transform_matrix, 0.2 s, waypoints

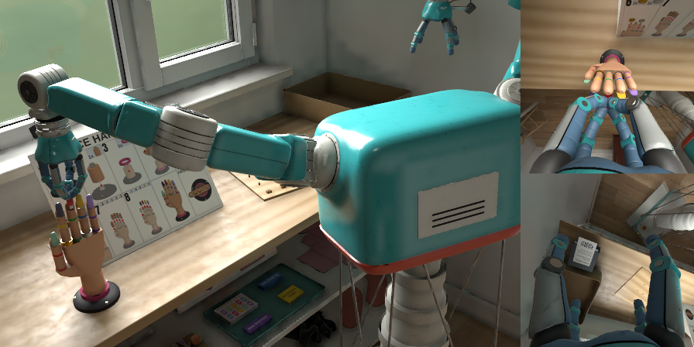R 437 -324 328, 0 0 -100, 0 100 0, 126, tips 0 -73 123, 72 0 123, 0 72 123, -72 0 123. L 133 728 270, -3 3 -100, 93 -37 -3, 0, tips 0 6 121, 6 0 122, 0 -6 122, -7 0 121. Base. Camera -936 692 797, 84 -28 -46, -35 -93 -7
right matrix: -1.000 0.000 -0.001 0.437 0.000 1.000 0.001 -0.324 0.001 0.001 -1.000 0.328; gripper: 0.126; thumb: 0.000 -0.073 0.123; index: 0.072 0.000 0.123; middle: 0.000 0.072 0.123; ring: -0.072 0.000 0.123
left matrix: 0.373 0.928 -0.027 0.133 0.928 -0.372 0.026 0.728 0.014 -0.034 -0.999 0.270; gripper: 0.000; thumb: 0.000 0.006 0.121; index: 0.006 0.000 0.122; middle: 0.000 -0.006 0.122; ring: -0.007 0.000 0.121
base: 0.000 0.000 0.000

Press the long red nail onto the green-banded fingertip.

right matrix: -1.000 0.000 -0.001 0.437 0.000 1.000 0.000 -0.324 0.001 0.000 -1.000 0.328
left matrix: 0.373 0.928 -0.026 0.134 0.928 -0.372 0.026 0.729 0.014 -0.034 -0.999 0.269; thumb: -0.001 -0.021 0.098; index: -0.032 -0.002 0.078; middle: -0.001 0.034 0.075; ring: 0.032 -0.002 0.073
